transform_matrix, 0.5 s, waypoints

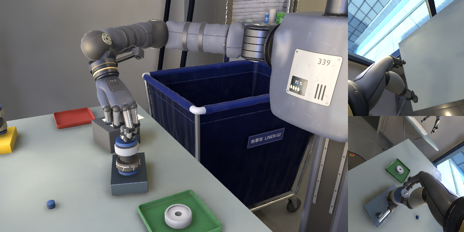R 524 -192 144, 0 0 -100, -3 100 0, 19, tips 16 29 124, 24 62 125, 7 63 125, -10 43 56, -22 42 51. L 465 362 230, 0 0 -100, -100 0 0, 96, tips 15 12 123, 21 -106 124, 4 -106 125, -13 -107 122, -28 -104 102. Base. Camera 764 430 465, -48 -79 -39, -85 52 -1
right matrix: -1.000 -0.029 0.003 0.524 -0.029 1.000 0.000 -0.192 -0.003 0.000 -1.000 0.144; gripper: 0.019; thumb: 0.016 0.029 0.124; index: 0.024 0.062 0.125; middle: 0.007 0.063 0.125; ring: -0.010 0.043 0.056; little: -0.022 0.042 0.051
left matrix: 0.001 -1.000 0.001 0.465 -1.000 -0.001 0.001 0.362 -0.001 -0.001 -1.000 0.230; gripper: 0.096; thumb: 0.015 0.012 0.123; index: 0.021 -0.106 0.124; middle: 0.004 -0.106 0.125; ring: -0.013 -0.107 0.122; little: -0.028 -0.104 0.102
base: 0.000 0.000 0.000

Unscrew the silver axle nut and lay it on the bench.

right matrix: -0.740 -0.672 0.003 0.526 -0.672 0.740 -0.003 -0.191 0.000 -0.004 -1.000 0.144; gripper: 0.004; thumb: 0.016 0.046 0.118; index: 0.022 0.055 0.123; middle: 0.006 0.056 0.122; ring: -0.010 0.044 0.055; little: -0.021 0.042 0.051
left matrix: 0.001 -1.000 0.000 0.466 -1.000 -0.001 0.000 0.363 0.000 0.000 -1.000 0.229
